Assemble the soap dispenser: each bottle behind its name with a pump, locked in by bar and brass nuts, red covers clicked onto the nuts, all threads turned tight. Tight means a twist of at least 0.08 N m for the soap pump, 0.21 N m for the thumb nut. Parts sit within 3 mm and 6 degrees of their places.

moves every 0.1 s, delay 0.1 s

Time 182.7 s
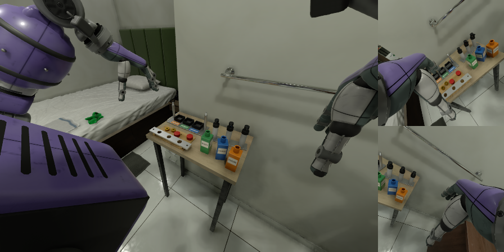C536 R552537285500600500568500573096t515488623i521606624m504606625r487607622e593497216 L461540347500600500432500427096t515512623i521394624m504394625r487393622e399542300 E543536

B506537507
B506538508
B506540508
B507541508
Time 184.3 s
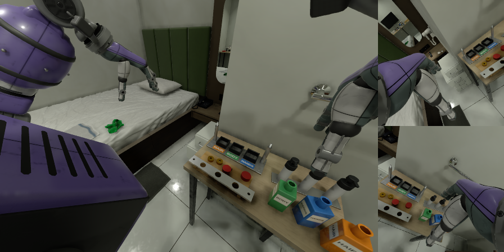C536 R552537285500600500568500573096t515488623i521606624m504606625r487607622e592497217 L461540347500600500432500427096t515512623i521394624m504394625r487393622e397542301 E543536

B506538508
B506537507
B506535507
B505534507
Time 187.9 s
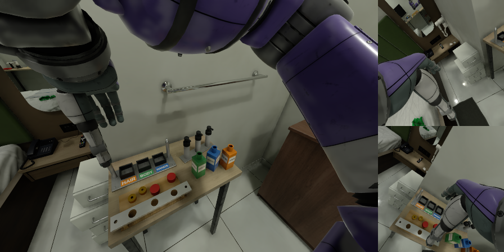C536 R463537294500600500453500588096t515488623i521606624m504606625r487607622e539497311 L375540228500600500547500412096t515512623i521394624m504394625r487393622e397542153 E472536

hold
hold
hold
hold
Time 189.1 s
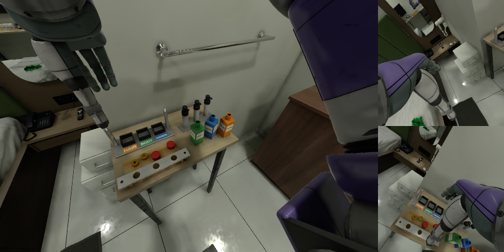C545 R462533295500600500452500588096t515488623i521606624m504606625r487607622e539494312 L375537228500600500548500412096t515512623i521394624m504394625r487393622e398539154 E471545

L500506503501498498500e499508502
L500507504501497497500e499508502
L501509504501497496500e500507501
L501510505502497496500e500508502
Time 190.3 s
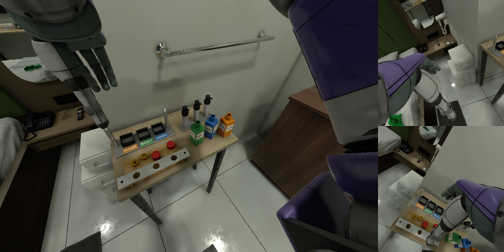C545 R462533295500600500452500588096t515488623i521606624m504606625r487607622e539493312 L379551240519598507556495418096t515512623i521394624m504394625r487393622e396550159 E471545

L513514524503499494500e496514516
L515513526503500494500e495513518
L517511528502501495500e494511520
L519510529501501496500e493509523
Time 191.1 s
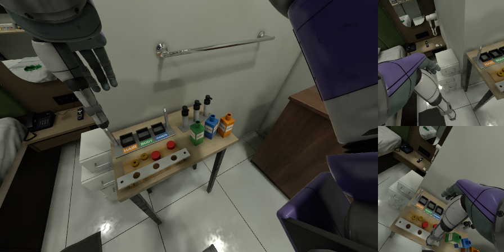C545 R462533295500600500452500588096t515488623i521606624m504606625r487607622e539494312 L394560262532594510553490416096t515512623i521394624m504394625r487393622e391558176 E471545

L528502529501503499500e493497527
L529501527500504500500e493495527
L528500526500504502500e493491528
L528500524499504503500e493489526
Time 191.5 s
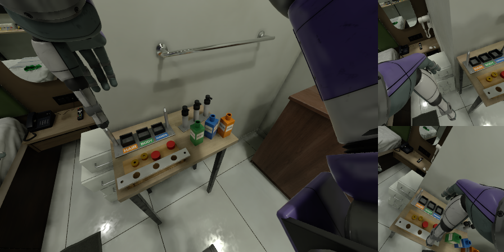C545 R462533295500600500452500588096t515488623i521606624m504606625r487607622e539494312 L406560274533594508549490413096t515512623i521394624m504394625r487393622e388557187 E471545

L527500521499503503500e494486525
L525499518499503503500e495484522
L524500516499502504500e496482522
L521500514499502505500e496481518
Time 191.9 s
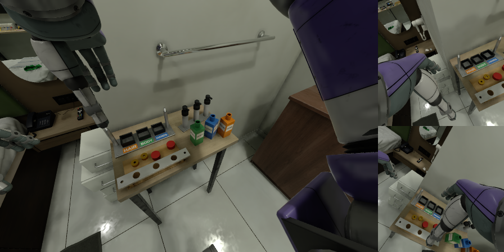C545 R462533295500600500452500588096t515488623i521606624m504606625r487607622e539494312 L416560282529596505546491411096t515512623i521394624m504394625r487393622e386551198 E471545

L519501512499502506500e497480517
L516501510499501507500e498480517
L514501507499501507500e499480515
L511501506499500506500e499478511
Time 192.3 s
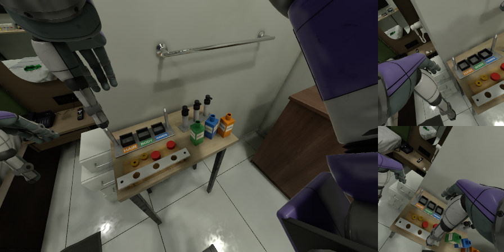C545 R462533295500600500452500588096t515488623i521606624m504606625r487607622e539494312 L423560287520598503545493411096t515512623i521394624m504394625r487393622e384543206 E471545

L508501504499500506500e500478509
L505502503499499506500e500480507
L504502503499499506500e501481508
L503501502499499506500e501483507
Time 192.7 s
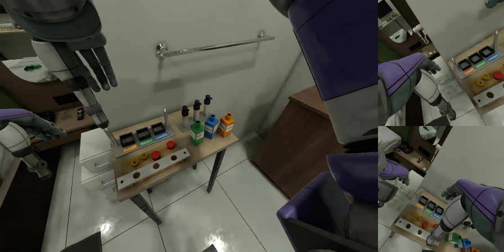C545 R462533295500600500452500588096t515488623i521606624m504606625r487607622e539494312 L426561288512599501545496411096t515512623i521394624m504394625r487393622e384534210 E471545

L502501501500499505500e502484505
L500501500500499505500e501486502
L499501500500499504500e501486501
L499501500499499503500e501490502
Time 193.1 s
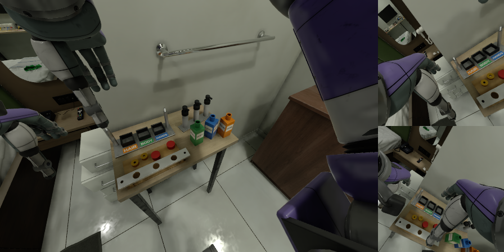C545 R462533295500600500452500588096t515488623i521606624m504606625r487607622e539494312 L426562289504600501547499412096t515512623i521394624m504394625r487393622e385528212 E471545

L499500500499499503500e501493503
L499500500e501494500
hold
hold
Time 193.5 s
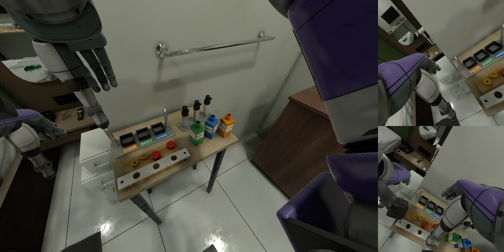C545 R462533295500600500452500588096t515488623i521606624m504606625r487607622e539493312 L426562288500600500548500412096t515512623i521394624m504394625r487393622e385524213 E471545

hold
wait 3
Ri501500500m501500500r500484501
Ri502500500r500456492
Rm502500500r502437465
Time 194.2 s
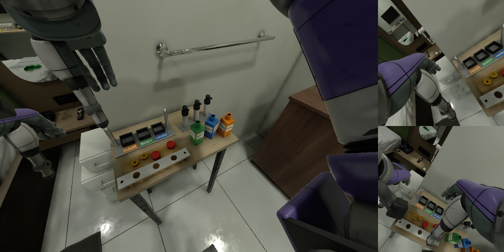C545 R462533295500600500452500588096t515488623i521606624m504606625r487604622e539494312 L426562288500600500548500412096t515512623i521394624m504394625r487393622e385524212 E471545

Ri502500500r503451448
Rr503477456
hold
Rr500500492
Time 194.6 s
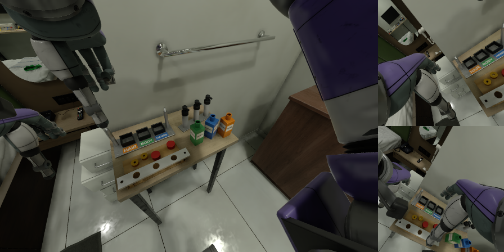C545 R462533295500600500452500588096t515488623i524605624m506606625r490540575e539494312 L426562288500600500548500412096t515512623i521394624m504394625r487393622e385524212 E471545

Rt500501500i500496501m500498500r500501496
R503503503t500507501i500490501m500493500 L499501499
R508508507t500511501i500486501m500488500 L499503499
R515515514t500515501i500488500m500488500 L498505498
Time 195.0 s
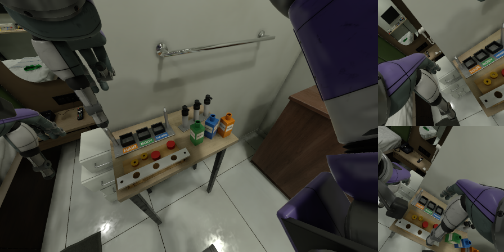C545 R463533295500600500452500588096t515490623i524601625m506604625r490540566e539494312 L426562288500600500548500412096t515512623i521394624m504394625r487393622e385524212 E471545

R522522521500499500500t500513500i500489500m500488500 L497506497
R528528527t500512500i500491500m500488500 L496508495
R531531529500499500500t500507500i500496500m500494500 L495511494
R532532529500499500500t500505500i500497500m500495500 L494514492500500501500
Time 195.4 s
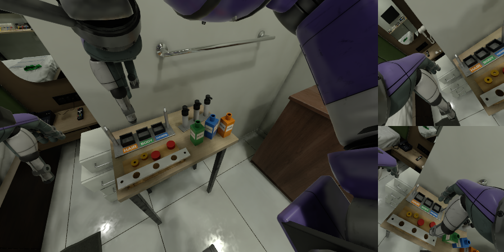C545 R469540302500600500451500587069t515505624i524587626m506590625r490540566e550501317 L425564287500600500548500412096t515512623i521394624m504394625r487393622e385525210 E471545

R532533530t500504500m500499500e547527501 L492516491
R532532530500499500500t501516499i499492500m500492499r500500498 L493517490
R533532530500498500500t500501500i500499500m500499500r499500500 L492518490
R532532529t500497500m500499500 L492517491
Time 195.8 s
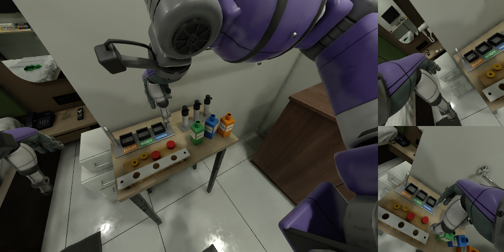C545 R484555315500600500450500587053t515514624i524582626m506583625r490541566e569513317 L422571284500600500548500412096t515512623i521394624m504394625r487393622e384529205 E471545

R531532530r500500501 L493515492
R532532530500499500500 L494513493
R532531530 L495511494
R530529528501499500500 L496510494
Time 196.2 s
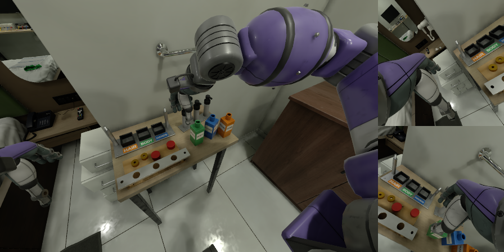C545 R497568327500600500448500586055t515512624i524582626m506582625r490541566e586524312 L419577280500600500548500412096t515512623i521394624m504394625r487393622e384532199 E471545

R526526524 L496507496
R518519517 L497505497
R513513512500500500500 L498504498500499500500
R506506506
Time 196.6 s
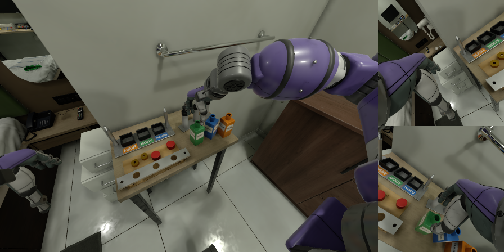C545 R507579337500600500447500585055t515511624i524582626m506582625r490541566e596530306 L417580278500600500548500412096t515512623i521394624m504394625r487393622e384533196 E471545

hold
R500500500
hold
hold
R499504499
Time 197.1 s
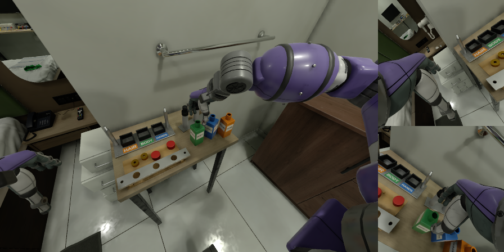C545 R509580339500600500447500585055t515511624i524582626m506582625r490541566e597531305 L417581278500600500549500413096t515512623i521394624m504394625r487393622e384533195 E471545

R499510499
R498518498e498501502
R498522498
R498523499
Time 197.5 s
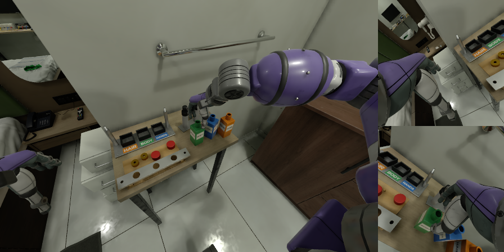C545 R508585338500600500447500585055t515511624i524582626m506582625r490541566e597532305 L417581278500600500549500413096t515512623i521394624m504394625r487393622e384533195 E471545

R499522499
R500517500
R501513500
R501507500
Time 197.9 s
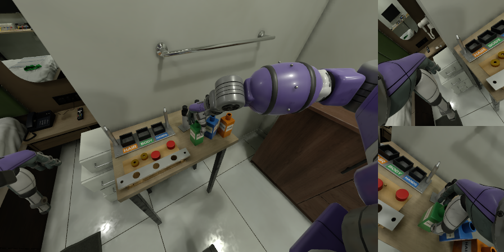C545 R508593338500600500447500585055t515511624i524582626m506582625r490541566e596534306 L417580278500600500549500413096t515512623i521394624m504394625r487393622e384533195 E471545

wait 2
Rt500503500i500498500m500498500
Rt500506500i500495500m500495500
hold
Rt500505500i500495500m500495500
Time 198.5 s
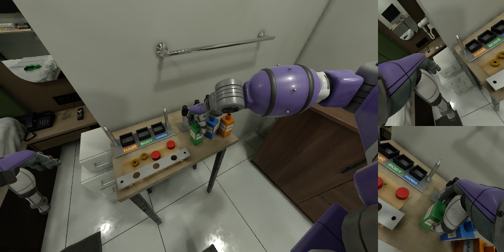C545 R508594338500600500447500585051t515514624i524580626m506580625r490541566e596534306 L417580278500600500549500413096t515512623i521394624m504394625r487393622e384533195 E471545

Rt500504500i500495500m500495500
R499499500t500504500i500495500m500495500
R499494500t500499500i500494500m500495500
R496487501t500503500i500498500m500499500
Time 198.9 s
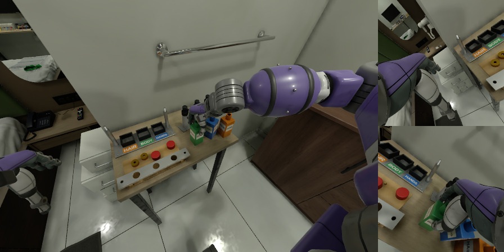C545 R508594338500600500447500585042t515518624i524574626m506575625r490541566e596534306 L417580278500600500549500413096t515512623i521394624m504394625r487393622e384533195 E471545

R487480502t501510499i499497499m500497499r500500498
R474477503499501499500t501518497i499495498m500496498r500500497
R460481504m500494498
R451489506500501500500t501517497i499491499m500492498r500500497e453491527
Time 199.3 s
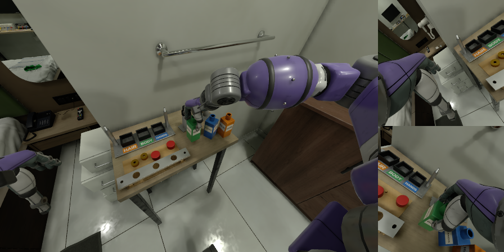C545 R503587339500600500448500585040t515519625i523574625m506574625r490541564e591532309 L417580278499600500549500413096t515512623i521394624m504394625r487393622e383533196 E471545

R448495506t501516497i499490499m500491498r500500497
R447496506501502500500
R446497506500502500500r500500497
R446498506500502500500
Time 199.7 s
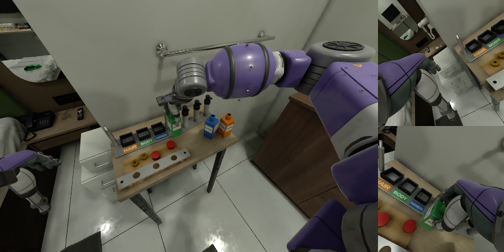C545 R485584341500600500449500586039t515519624i523573626m506573625r490541561e571529319 L417581278499600500549500413096t515512623i521394624m504394625r487393622e384533196 E471545

R446498506
R447497506501501501500m500492498r500501497
R451499505501501501500
R461502504
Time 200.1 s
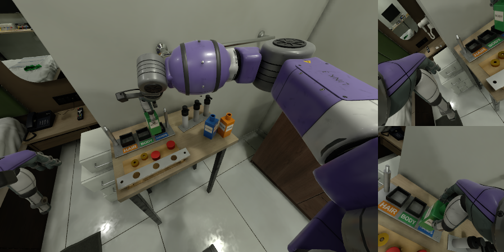C545 R460583344501600499451501587039t515519624i523573626m506573625r490541558e548529323 L417581278499600500549500413096t515512623i521394624m504394625r487393622e384533196 E471545

R474505503r500501499
R485507502 L500500500
R494506501
R498502501500501500500
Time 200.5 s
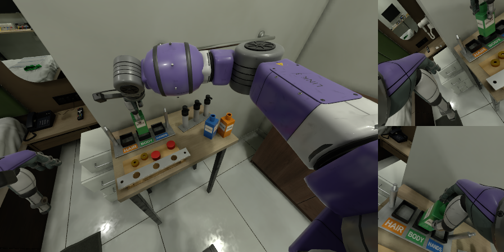C545 R448585345500600500452501587039t515519624i523573626m506573625r490542556e536531323 L417581278500600500549500413096t515512623i521394624m504394625r487393622e384533196 E471545

hold
hold
R501500500
R501502500
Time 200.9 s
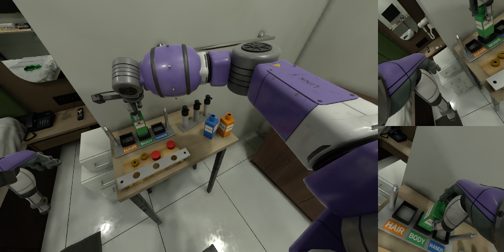C545 R448585345501600500452501588039t515519624i523573626m506573625r490542556e535531322 L417581278500600500549500413096t515512623i521394624m504394625r487393622e384533195 E471545

R501504500
R501505500
R501506500
R500506500
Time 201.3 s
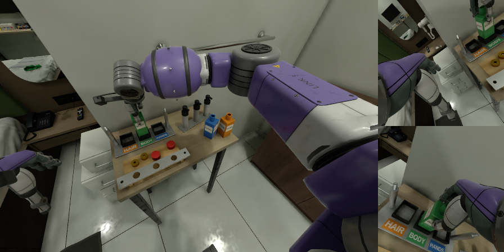C545 R448587345500600500452500588039t515519624i523573626m506573625r490542556e536532323 L417581278500600500549500413096t515512623i521394624m504394625r487393622e384533195 E471545

R500506500
R500506500
R500506500
R500506500
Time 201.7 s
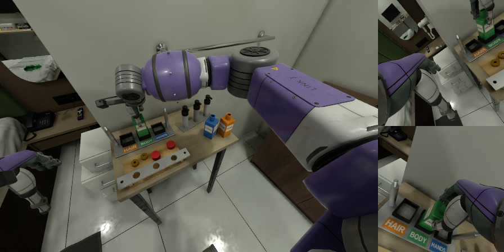C545 R448590345501600500452501588039t515519624i523573626m506573625r490542556e535533323 L417581278500600500549500413096t515512623i521394624m504394625r487393622e384533195 E471545

R500506500
R500506500
R500505500
hold
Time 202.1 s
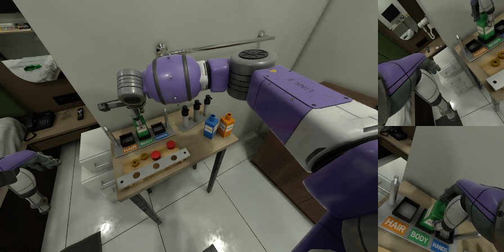C545 R448592345500600500452500588039t515519624i523573626m506573625r490542556e535534323 L417581278500600500549500413096t515512623i521394624m504394625r487393622e384533195 E471545

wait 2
R500500500t501509499i500495499m500496499
Rt500501500i500499500m500499500
Rt500499500i500501500m500501500
R500499500t500499500i500502500m500502500
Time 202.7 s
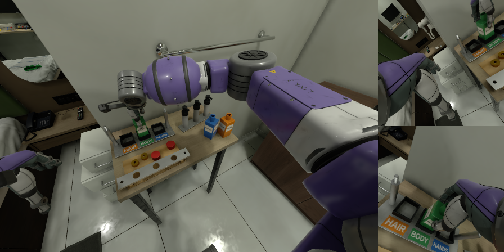C545 R448592345500600500452500588040t515518625i524573626m506574625r490542556e535535322 L417581278500600500549500413096t515512623i521394624m504394625r487393622e384533195 E471545

R500492500t500499500i500503500m500503500e500492500
R502483500500499500500t500498500i500503500m500503500
R509471500500497500500t500493500i500508500m500507500r500499503
R519466501500495500500t500494500i500506500r500499505
